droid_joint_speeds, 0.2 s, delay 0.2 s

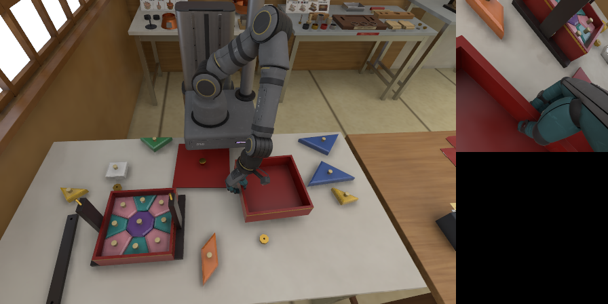R joints -75 38 -54 130 24 36 94, 352 89 62, -1 33 -94, 3 -94 -33, 4, tips 13 32 103, 17 47 104, 7 49 105. Torso joints 592. Base. Camera 747 -20 754, -63 9 -77, 10 99 4

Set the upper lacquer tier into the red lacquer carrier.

[0.15, -0.45, -0.39, -0.14, -0.53, 0.14, -0.66, 1.00, 0.000, 0.000, 0.000, 0.000, 0.000, 0.000, 0.000, 0.000, 0.000, 0.000, 0.000, 0.000, 0.00]
